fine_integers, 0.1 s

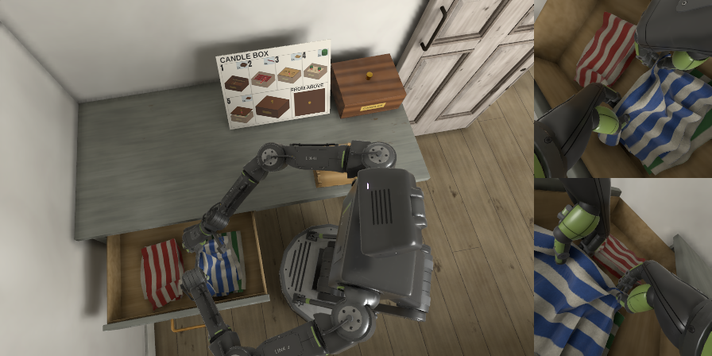R 585 97 726, 6 8 -99, 81 57 10, 2, tips 16 42 123, 24 59 125, 7 58 125, -10 43 56, -22 42 51. L 514 201 727, -43 -12 -90, -88 -16 44, 0, tips 16 -43 122, 24 -58 125, 6 -56 124, -10 -43 56, -22 -42 51. Base. Camera 241 251 2052, 11 -35 -93, -97 -25 -2
58541,9665,72624,14344,27746,1585,158,1569,4186,12267,2377,5866,12512,695,5823,12501,-972,4303,5569,-2201,4210,5080,51358,20093,72658,21096,-17480,-3655,0,1649,-4339,12219,2376,-5836,12530,570,-5648,12405,-1001,-4302,5570,-2190,-4178,5103,0,0,0

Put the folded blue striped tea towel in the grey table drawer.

58559,9633,72637,14344,27731,1576,44,1803,6489,11165,2152,4588,12008,501,4522,11899,-981,4325,5555,-2170,4211,5080,51339,20118,72672,21141,-17396,-3636,0,1860,-6453,11207,2105,-4506,11998,525,-4586,11870,-1025,-4271,5578,-2130,-4097,5165,2,-4,4
